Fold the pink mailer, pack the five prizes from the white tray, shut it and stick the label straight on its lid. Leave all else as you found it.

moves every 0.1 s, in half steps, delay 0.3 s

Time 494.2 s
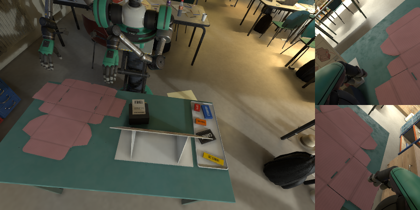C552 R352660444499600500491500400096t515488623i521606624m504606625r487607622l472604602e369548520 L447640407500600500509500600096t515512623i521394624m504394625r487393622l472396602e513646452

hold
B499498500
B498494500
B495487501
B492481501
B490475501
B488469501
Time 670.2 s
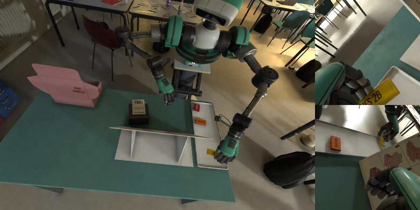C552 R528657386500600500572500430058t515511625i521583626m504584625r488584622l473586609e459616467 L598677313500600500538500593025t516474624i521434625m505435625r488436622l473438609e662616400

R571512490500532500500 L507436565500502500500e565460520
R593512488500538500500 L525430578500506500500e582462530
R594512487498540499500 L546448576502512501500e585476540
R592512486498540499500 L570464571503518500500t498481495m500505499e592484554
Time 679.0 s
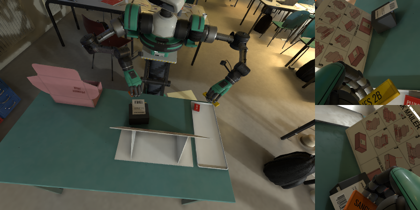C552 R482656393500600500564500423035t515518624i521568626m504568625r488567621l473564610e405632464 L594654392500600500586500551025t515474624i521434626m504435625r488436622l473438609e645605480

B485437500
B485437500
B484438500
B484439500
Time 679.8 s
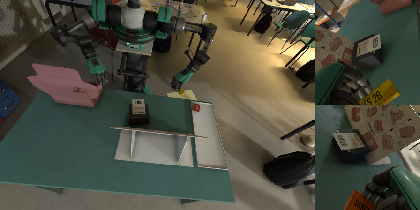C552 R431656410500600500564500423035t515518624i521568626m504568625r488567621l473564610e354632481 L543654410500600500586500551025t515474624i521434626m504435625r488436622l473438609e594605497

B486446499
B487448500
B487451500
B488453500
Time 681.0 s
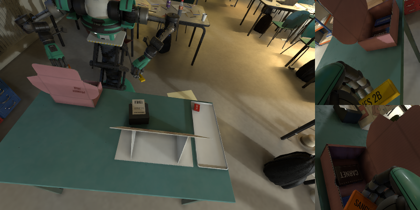C552 R371656431500600500563500423035t515518624i521568626m504568625r488567621l473564610e294632502 L483654430500600500586500551025t515474624i521434626m504435625r488436622l473438609e535605517

B496484500
B497489500
B498493500
L503500500
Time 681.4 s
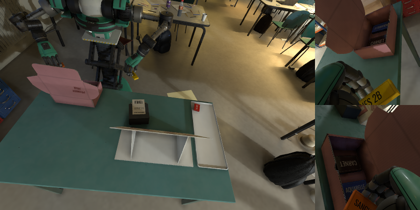C552 R361656434500600500563500423035t515518624i521568626m504568625r488567621l473564610e284632505 L473654433500600500586500551025t515474624i521434626m504435625r488436622l473438609e525605521

hold
hold
R513506485500484500500
R524514470500468500500
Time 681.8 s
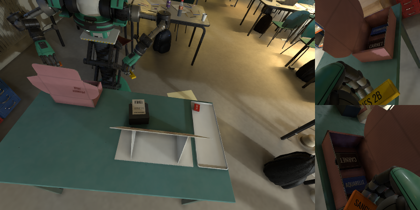C552 R358656435500600500563500423035t515518624i521568626m504568625r488567621l473564610e281632506 L470654434500600500586500551025t515474624i521434626m504435625r488436622l473438609e521605522

R531520461500462500500
R531520461500462500500
R531518461500462500500
R530518462500462500500
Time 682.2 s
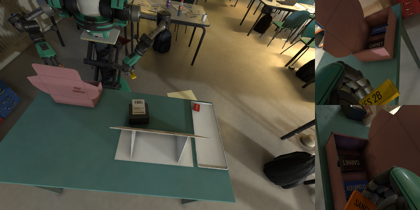C552 R360658432500600500572500430035t515518624i521568626m504568625r488567621l473564610e284633503 L470654434500600500586500551025t515474624i521434626m504435625r488436622l473438609e522605522

R530518462498462499500
R530520462498462499500
R531518461500462500500t500521495m500492497
R530520462500462500500
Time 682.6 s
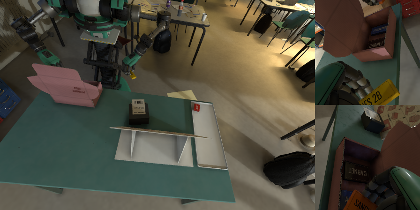C552 R367662424500600500588501452035t515518624i521568626m504568625r488567621l473564610e293635494 L470654434500600500586500551025t515474624i521434626m504435625r488436622l473438609e522605522

R528526466499466502500
R521536471497472500500
R514552478498482499500 Lt499481495i500511497
R505568486500492500500
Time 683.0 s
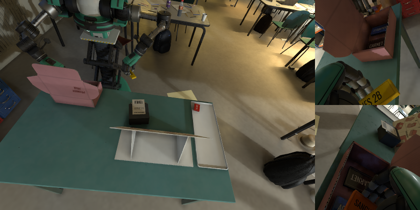C552 R373666416500600501598500479035t515518624i521568626m504567625r488567621l473564610e304635485 L470654434500600500586500551025t515474624i521434626m504435625r488436622l473438609e522605522

R500574493
R501570496
R500556497
R500540500
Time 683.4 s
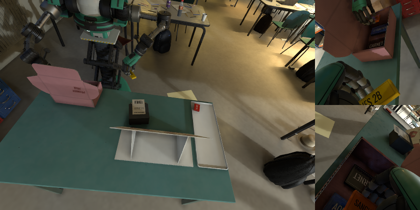C552 R376675411500600501600500493035t515518624i521568626m504567625r488567621l473564610e313637481 L470654434500600500586500551025t515474624i521434626m504435625r488436622l473438609e522605522

R500520500
Rt500516497i500492498m501494498r500498499
Rt500506499i500497499m500498499r500499500
Rt500499500i500501500m500501500r500501500l500501500
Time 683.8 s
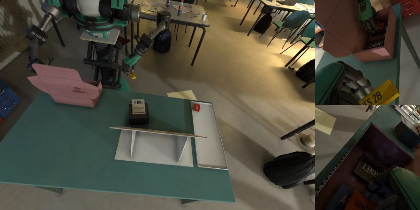C552 R376688410500600501600500493035t515518624i521568626m504567625r488567621l473564610e315641482 L470654434499600500586500551025t515475624i521435626m504435625r488436622l473438609e522605522

Rt500499500i500502500r500502500l500502500
Rt500499500i500502500m500502500r500502500l500503500
Rt500498500i500503500m500503500r500503500l500503500
Rt500495500i500507500m500507500r500507500l500507500
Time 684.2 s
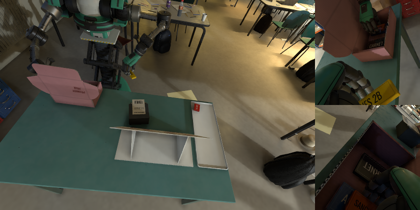C552 R376690410500600500600500493038t515516624i521569626m504568625r488568621l473564610e316641483 L470654434499600500586500551025t515475624i521435626m504435625r488436622l473438609e522605522

Rt500494500i500511500m500511500r500511500l500513500
Rt500497500i500508500r500510500l500515500
Rt500501500
hold
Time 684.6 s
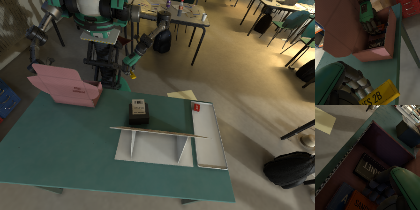C552 R376690410500600500600500493047t515513624i521575626m504574625r488573621l473570610e316641483 L470654434499600500586500551025t515475624i521435626m504435625r488436622l473438609e522605522

hold
R499468502
R499436504t500501500
R499414509e475470494
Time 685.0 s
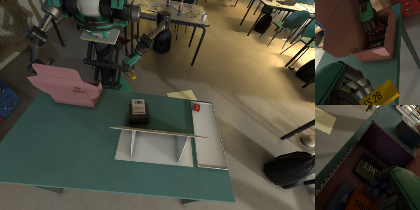C552 R376690410500600500600500493054t515512624i521581626m504581625r488581621l473583610e316641483 L470654434499600500586500551025t515475624i521435626m504435625r488436622l473438609e522605522

R494416518t500503500i500497500m500497500r500497500l500499500
R482432524500502500500t500505500i500498500m500499500l500498500
R472454529500504500500t500502500m500498500r500498500l500500499 L494500495500502500500
R462474532500506500500t500501500i500499500r500497500l500496500 L468512469500512500500
